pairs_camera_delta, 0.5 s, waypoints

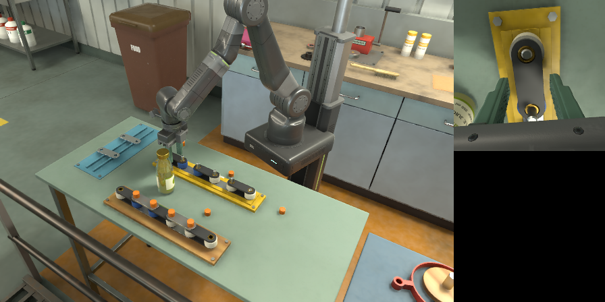R -188 15 1247, -3 79 61, 52 -51 69, 45. Base. Camera 1689, 3 -80 -61

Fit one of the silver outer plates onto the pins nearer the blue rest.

position x=-24 y=-21 z=-9 rotation rx=+0.0 ry=-0.2 rz=-0.1 | base forward=+0 left=+0 turn_left=+0.0
